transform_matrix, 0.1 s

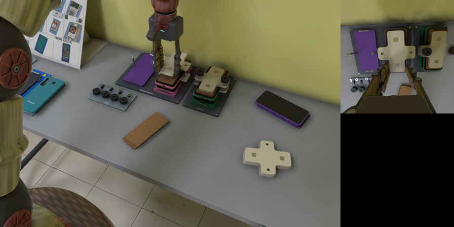R 684 129 97, 0 -1 -100, 14 -99 1, 47. Base. Camera 23 -338 744, 56 39 -73, 56 -83 -2
matrix: 0.990 0.144 0.002 0.684 0.144 -0.990 -0.006 0.129 0.001 0.007 -1.000 0.097; gripper: 0.047
base: 0.000 0.000 0.000

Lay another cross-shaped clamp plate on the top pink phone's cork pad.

matrix: 0.991 0.135 -0.005 0.682 0.135 -0.991 -0.001 0.129 -0.005 0.001 -1.000 0.093; gripper: 0.043
